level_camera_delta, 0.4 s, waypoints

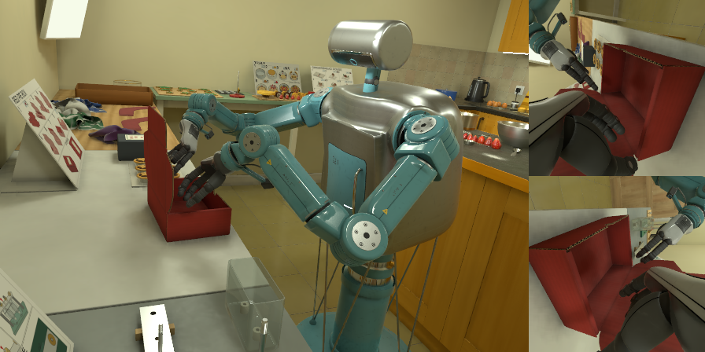R -237 349 1064, -63 74 -24, 40 4 -91, 72, tips 15 -12 123, 15 106 124, 6 43 76. L -140 350 849, -60 74 -29, 40 -4 -91, 33, tips 15 -22 124, 22 -71 125, 4 -71 125. Base. Camera 458, 3 31 95, 100 -10 0

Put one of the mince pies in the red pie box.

R503491554500500500484t500515502i500490502m500501499 L517451485500500500501t501501500i500500500m500501500 B500500500
